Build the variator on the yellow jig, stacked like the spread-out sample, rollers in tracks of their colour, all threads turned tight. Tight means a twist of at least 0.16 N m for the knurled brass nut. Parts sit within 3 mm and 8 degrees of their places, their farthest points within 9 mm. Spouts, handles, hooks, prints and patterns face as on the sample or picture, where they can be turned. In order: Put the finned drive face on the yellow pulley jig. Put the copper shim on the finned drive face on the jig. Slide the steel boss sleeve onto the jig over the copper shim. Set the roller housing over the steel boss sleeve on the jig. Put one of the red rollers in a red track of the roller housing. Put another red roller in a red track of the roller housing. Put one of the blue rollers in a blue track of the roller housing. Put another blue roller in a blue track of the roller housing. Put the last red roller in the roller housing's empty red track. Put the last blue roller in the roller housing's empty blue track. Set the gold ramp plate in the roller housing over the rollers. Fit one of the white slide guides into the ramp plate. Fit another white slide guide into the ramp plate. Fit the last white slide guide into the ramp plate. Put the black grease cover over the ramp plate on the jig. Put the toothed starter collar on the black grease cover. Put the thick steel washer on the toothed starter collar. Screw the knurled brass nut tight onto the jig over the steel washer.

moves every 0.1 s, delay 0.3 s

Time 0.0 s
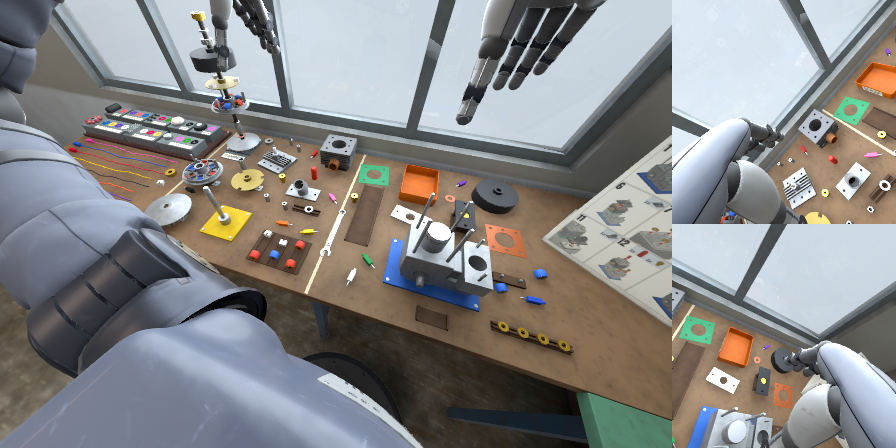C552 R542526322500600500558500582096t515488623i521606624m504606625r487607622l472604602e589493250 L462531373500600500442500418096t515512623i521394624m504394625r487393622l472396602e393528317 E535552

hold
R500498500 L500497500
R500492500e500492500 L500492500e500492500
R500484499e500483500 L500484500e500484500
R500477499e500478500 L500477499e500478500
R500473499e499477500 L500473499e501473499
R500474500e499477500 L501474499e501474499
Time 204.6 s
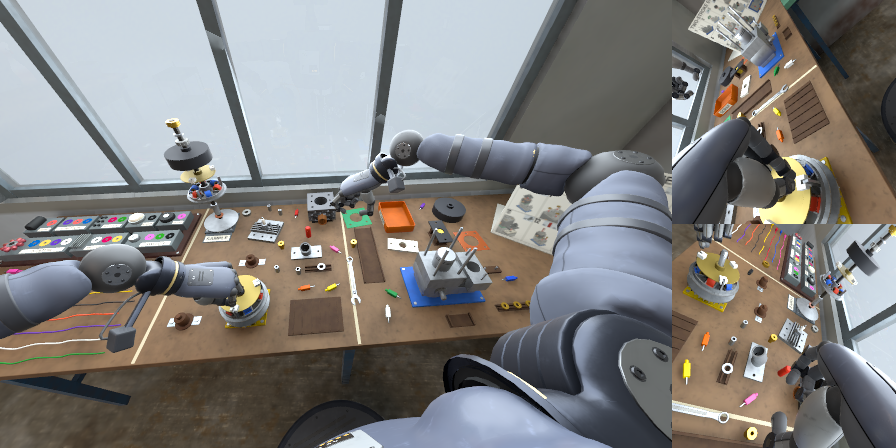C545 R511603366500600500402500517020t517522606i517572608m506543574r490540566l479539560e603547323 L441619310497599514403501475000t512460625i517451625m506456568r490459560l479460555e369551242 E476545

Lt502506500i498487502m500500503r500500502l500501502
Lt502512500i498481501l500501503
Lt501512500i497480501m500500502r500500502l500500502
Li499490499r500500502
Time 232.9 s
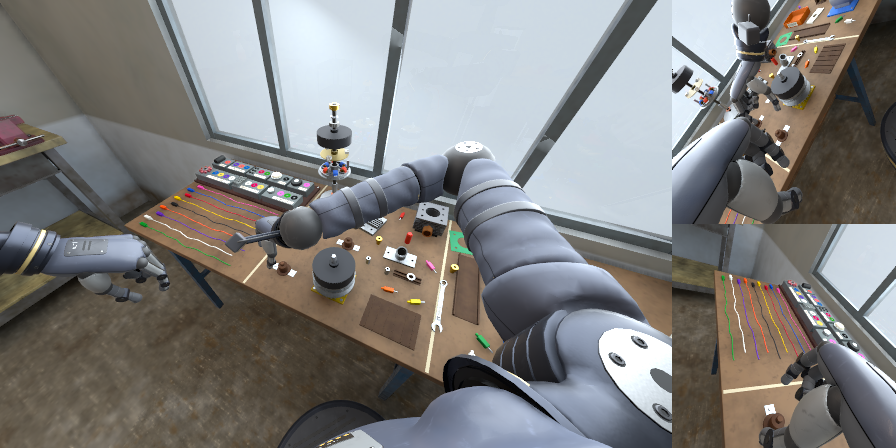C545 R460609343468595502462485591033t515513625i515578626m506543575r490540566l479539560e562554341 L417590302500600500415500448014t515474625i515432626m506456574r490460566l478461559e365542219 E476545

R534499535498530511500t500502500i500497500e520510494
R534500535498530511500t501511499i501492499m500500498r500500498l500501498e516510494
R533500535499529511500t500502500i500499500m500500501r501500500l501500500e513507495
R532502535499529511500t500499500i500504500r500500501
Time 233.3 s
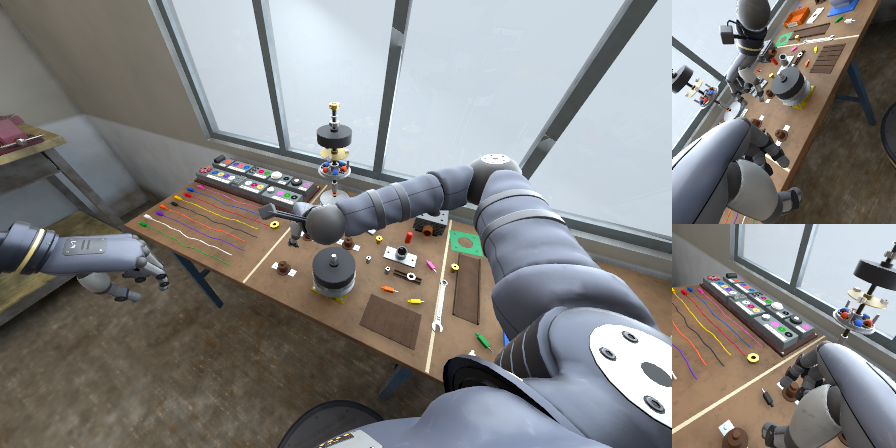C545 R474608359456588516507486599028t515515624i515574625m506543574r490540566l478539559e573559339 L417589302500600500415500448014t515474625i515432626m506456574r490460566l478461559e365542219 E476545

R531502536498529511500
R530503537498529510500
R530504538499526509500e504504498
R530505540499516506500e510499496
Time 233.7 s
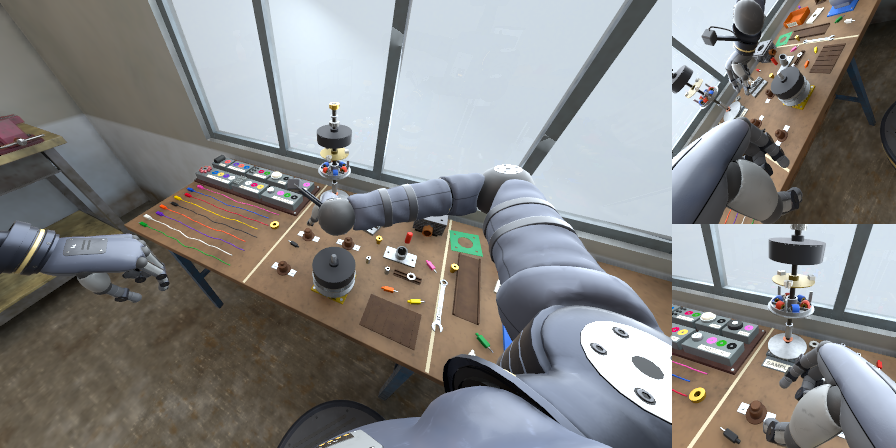C545 R488608375452581534550494586025t515518624i515574625m506543574r490540566l479539559e578562337 L417589302500600500415500448014t515474625i515432626m506456574r490460566l478461559e365542219 E476545

R531505543e518497493
R532506544e517497493
R531506544
R530507545
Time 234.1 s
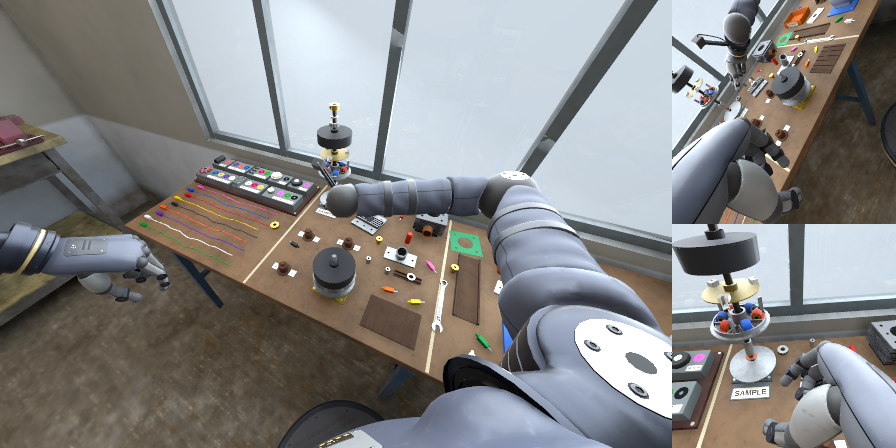C545 R500611390455578544571501571026t515518624i515575625m506543575r490540566l479539559e580564336 L417590302500600500415500448014t515474625i515432626m506456574r490460566l478461559e365542219 E476545

R528509546
R528510546e500499500
R526512545
R522517542
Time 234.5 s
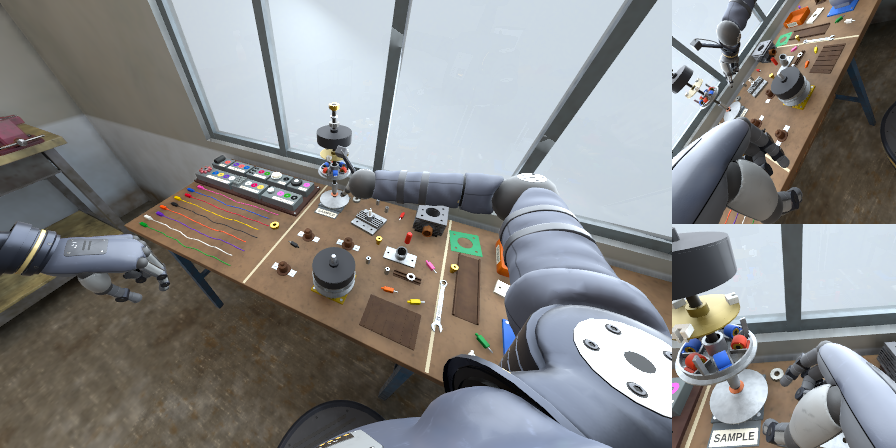C545 R515614413455578544571501571026t515518624i515575625m506543575r490540566l479539559e586564333 L417590302500600500415500448014t515474625i515432626m506456574r490460566l478461559e365542219 E476545

R516526537
R506533529
R498538521
R494538514
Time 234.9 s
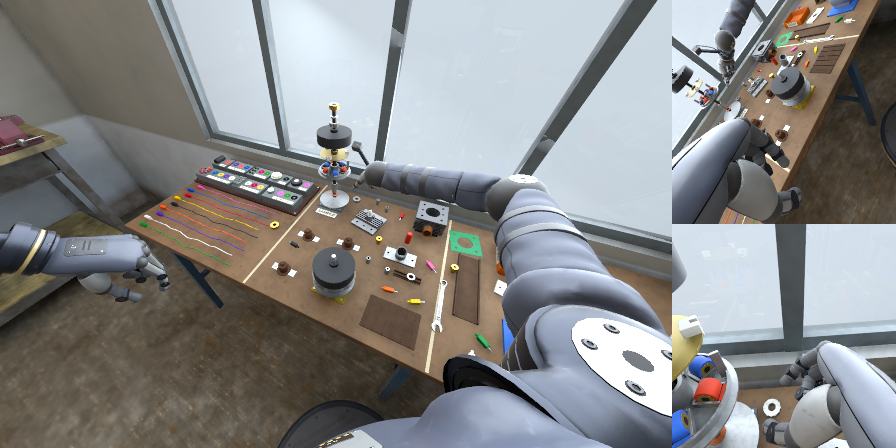C545 R524622431455578544570501571026t515518624i515575625m506543575r490540566l479539559e582566335 L417590302500600500415500448014t515474625i515432626m506456574r490460566l478461559e365542219 E476545

R493535509e473517504
R494527506e478512503
R496517503
R498508501
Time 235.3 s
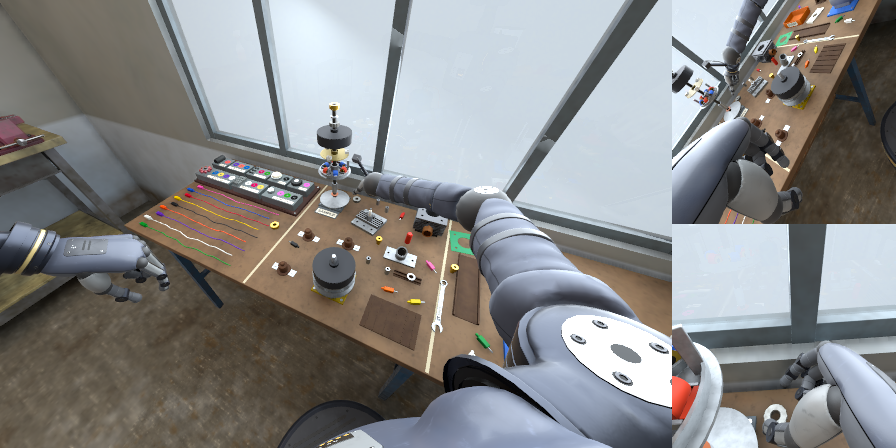C545 R524638438455578544570501571026t515518624i515575625m506543575r490540566l479539559e570574336 L417590302500600500415500448014t515474625i515432626m506456574r490460566l478461559e365542219 E476545

hold
hold
R500500499
R500501500
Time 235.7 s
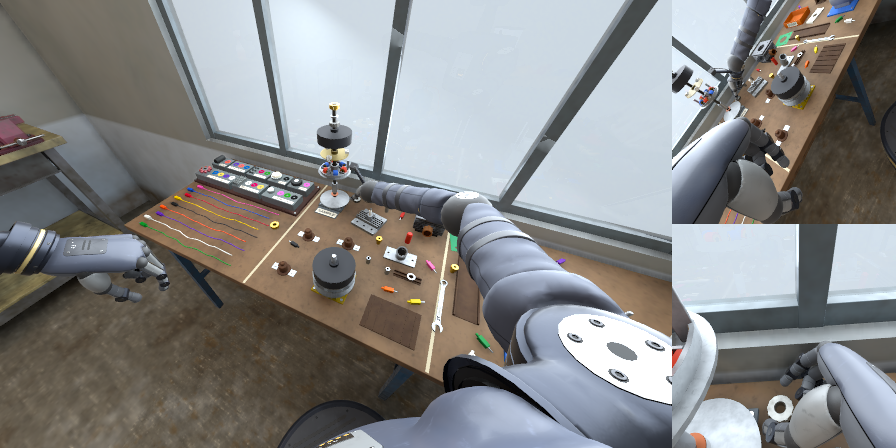C545 R523642439455578544570500571026t515518624i515575625m506543575r490540566l479539559e567576337 L417590302500600500415500448014t515474625i515432626m506456574r490460566l478461559e365542219 E476545

R501505500
R501510500
R500512500
R500510500500500499500
R500505500
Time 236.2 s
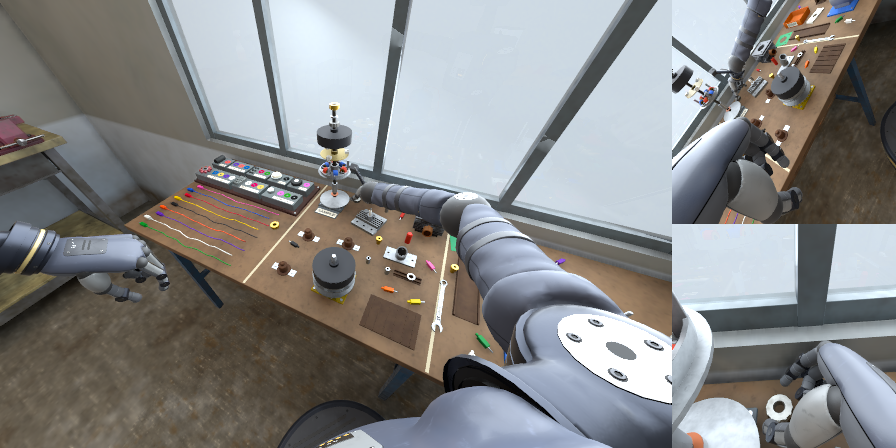C545 R523644439455578544570500571026t515518624i515575625m506543575r490540566l479539559e566577337 L417590302500600500415500448014t515474625i515432626m506456574r490460566l478461559e365542219 E476545

hold
Rt499500500
hold
Rt499504500i500497500
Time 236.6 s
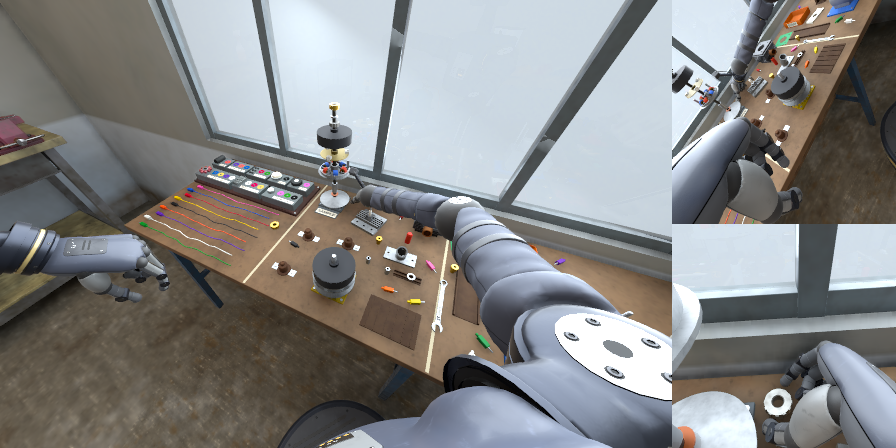C545 R523647439456578544570500571026t516518624i515575625m506543575r490540566l479539559e564579336 L417590302500600500415500448014t515474625i515432626m506456574r490460566l478461559e365542219 E476545

Rt499505500i500496500
Ri499496500
Rt499504500i499496500
Rt499504500i500496500
Rt499504500i500495500
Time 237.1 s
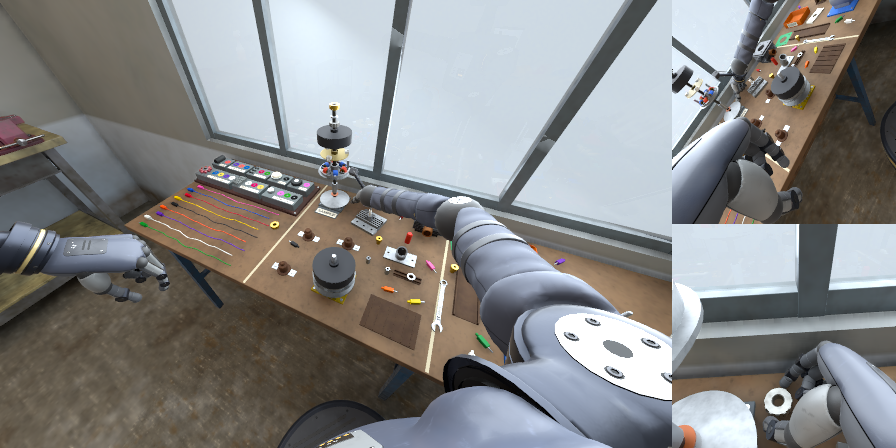C545 R523647439456578544570500571021t516521624i515572625m506543575r490540566l479539559e564579336 L417590302500600500415500448014t515474625i515432626m506456574r490460566l478461559e365542219 E476545

Rt499504500i500495500
Rt499500500i500499500
Rt500505499i501495499m500500499r500500499
Rt500510497i501490497m500500497r500500497l500500498
Rt500513497i502487497
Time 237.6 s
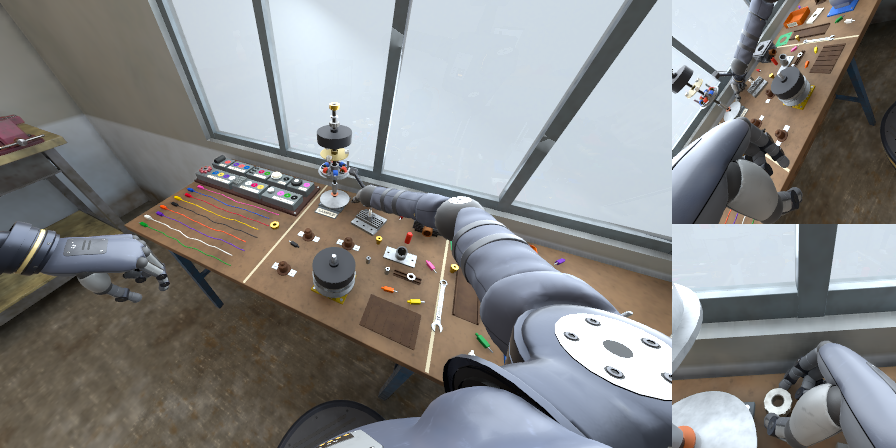C545 R523647439456578544570500571016t516525624i515567625m507543574r490540566l479539559e564579336 L417590302500600500415500448014t515474625i515432626m506456574r490460566l478461559e365542219 E476545

R500498500t500511497i501490497m500500497r500500497l501500497
R500496500t499506499i500495499m500500497r500500497
R500492500t499505499i500496499m500500497r500500497l501501497
R500490500t500505499m500500497r500500497
R500489500t501505499m500500497r500501498l500501498
R500490500i501494499
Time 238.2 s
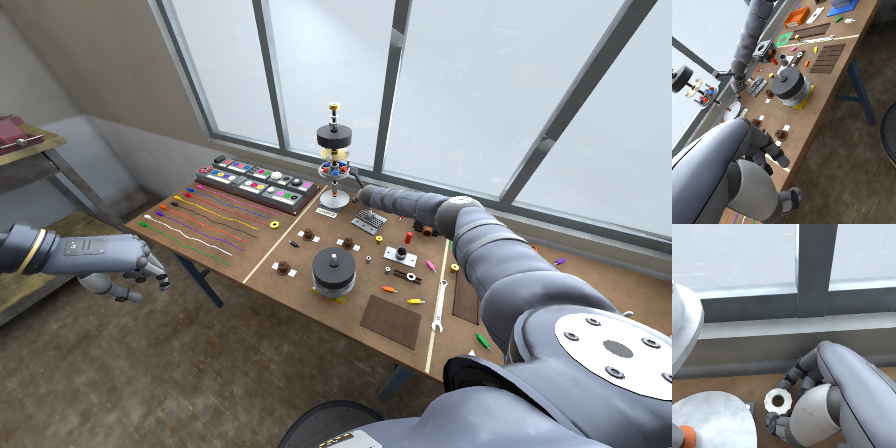C545 R523646439456578544570500571015t515525624i515567625m507544570r490540562l479539556e565578336 L417590302500600500415500448014t515474625i515432626m506456574r490460566l478461559e365542219 E476545

R500494500t501507499i501493499m500501498r500501499l500501499
Rt501508498i501491498m500501498r500501498l500501499
Rt501510498i501490497m500501498l500501498
Rt501511498i502489497m500500498r499501498
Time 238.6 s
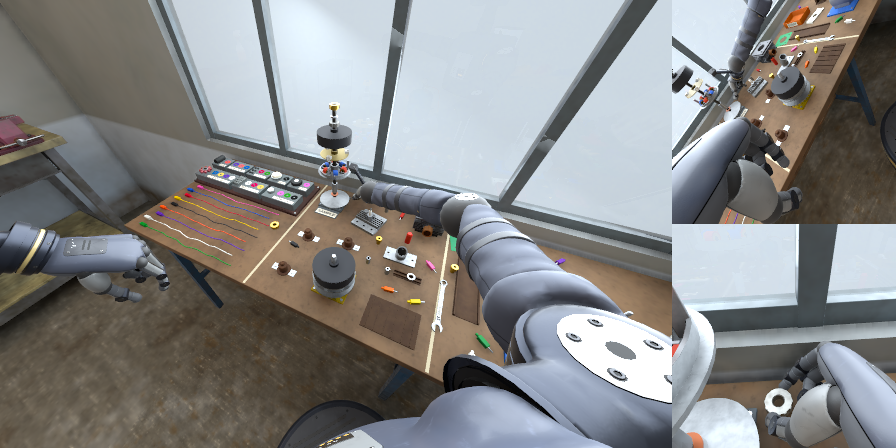C545 R523642439456578544570500571015t515525624i515567625m507544566r490541559l479540554e567577337 L417590302500600500415500448014t515474625i515432626m506456574r490460566l478461559e365542219 E476545

R500499499t501512497i502488497m500500498
R500494499500497500500i502489497r500501499
R500488497500494500500r500501499
R498482488500488500500
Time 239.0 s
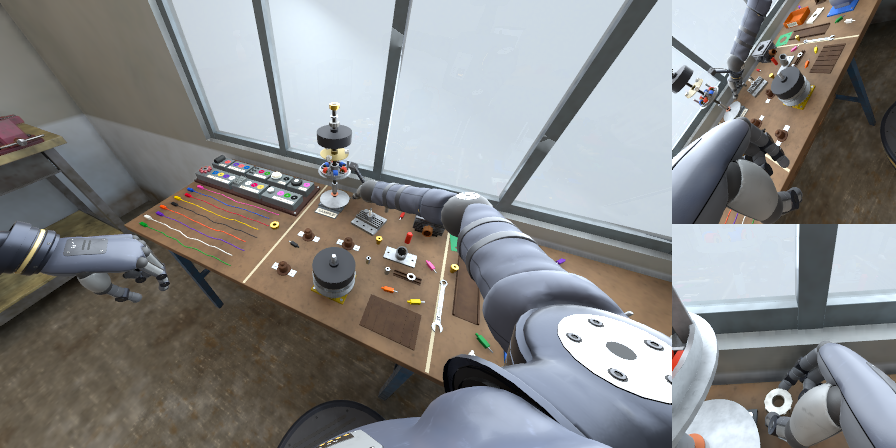C545 R523642439456578544570500571015t515526624i515567625m507545564r490542557l479541552e567577337 L417590302500600500415500448014t515474625i515432626m506456574r490460566l478461559e365542219 E476545

R495478475500481501500e538480494
R493477463500477501500
R490479454500475500500
R488480451500474500500
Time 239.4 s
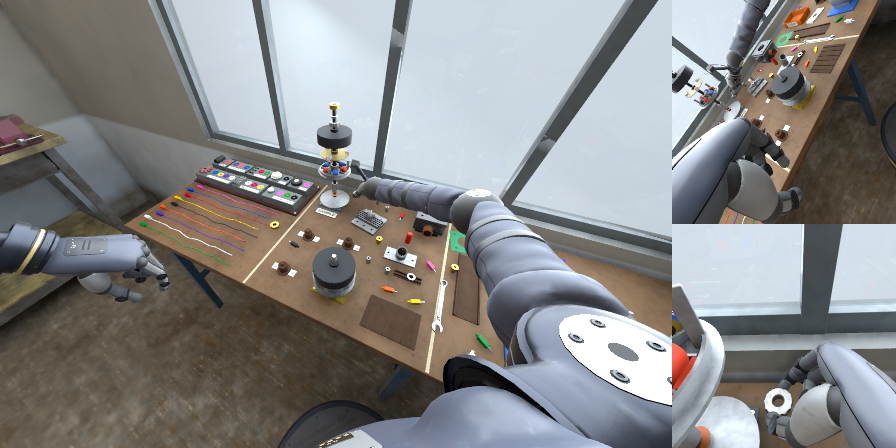C545 R522636435450578538560500580015t515526624i515567625m507545563r490542556l479541551e578571335 L417590301500600500415500448014t515474625i515432626m506456574r490460566l478461559e365542218 E476545

R488480451500474500500
R488480451500474500500
R488480451499473500500e523472487
R487480451499473500500
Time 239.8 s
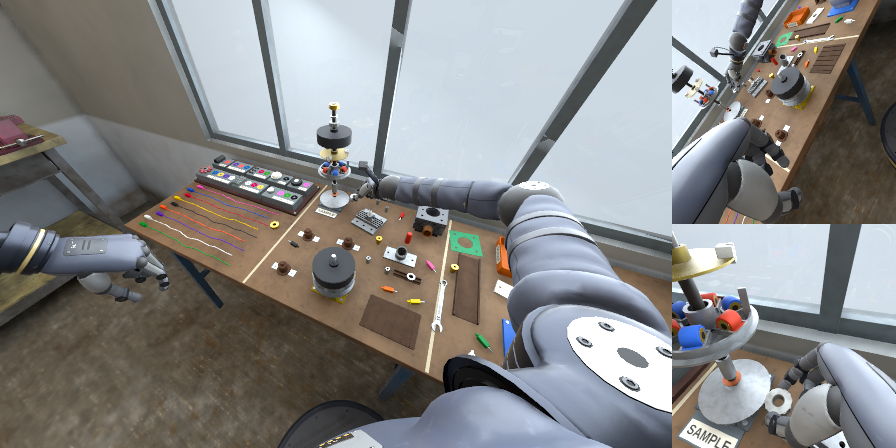C545 R518628418441578521533499595015t515526624i515567625m507545563r490543556l479541551e591565330 L417589302500600500415500448014t515474625i515432626m506456574r490460566l478461559e365542219 E476545

R487479452500474500500
R487480451500475500500
R487479451499476500500
R486480450499476500500
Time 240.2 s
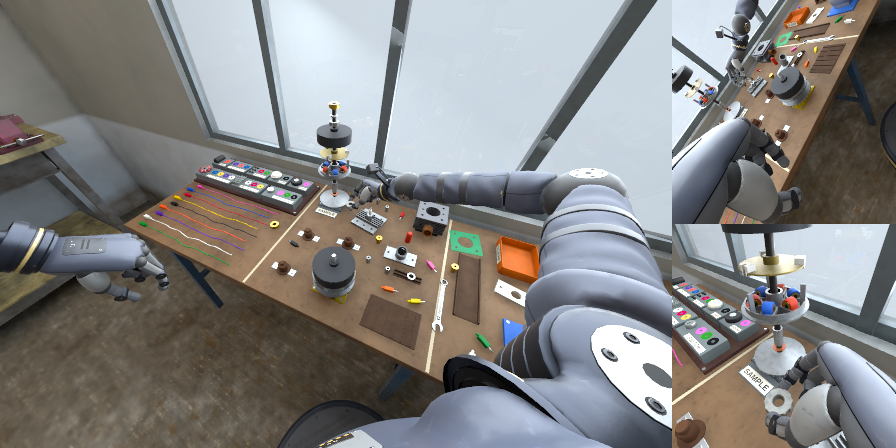C545 R512618394438578494490500600015t515526624i515567625m507545563r490543556l479541551e603553323 L417589302500600500415500448014t515474625i515432626m506456574r490460566l478461559e365542219 E476545

R486479450500476501500
R486480451500476500500t502512497r500501499
R485480451499475500500
R485482450499474500500e499498501
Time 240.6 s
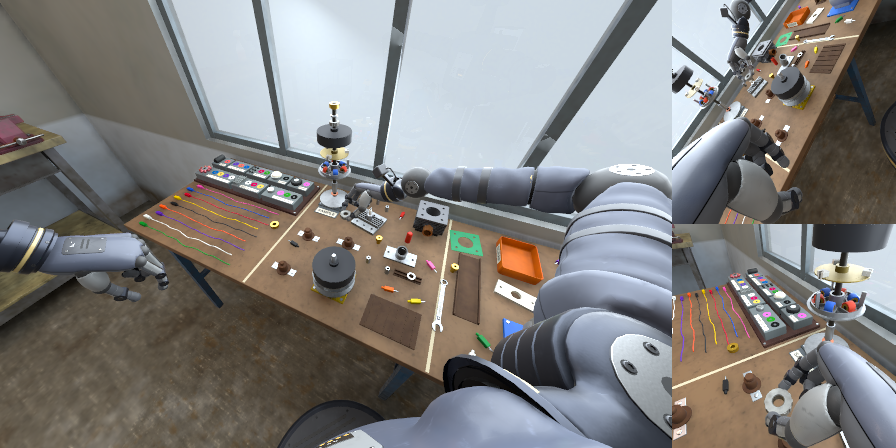C545 R507610372444578473457500590015t515526624i515567625m507545563r490543556l479541551e608551318 L417589302500600500415500448014t515474625i515432626m506456574r490460566l478461559e365542219 E476545

R486487452499474500500e495497505
R488504464500474500500
R492521478500476500500
R496524490499484500500
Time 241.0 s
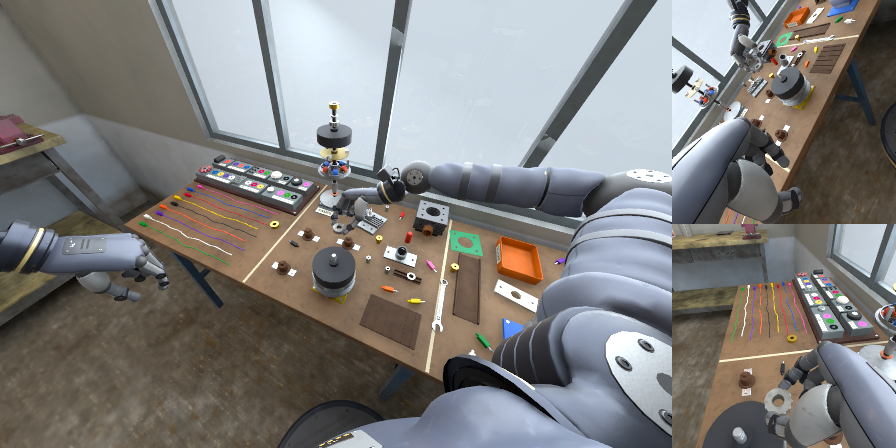C545 R502602351457578455428500569015t516526624i515567625m507545563r490543556l479541551e608552318 L417589302500600500415500448014t515474625i515432626m506456574r490460566l478461559e365542219 E476545

R498518498499493500500
R500509500t501510498i501490498
Rt500506499i500494499
R500499499500500500500t500504499i500496499m500500501r500499501
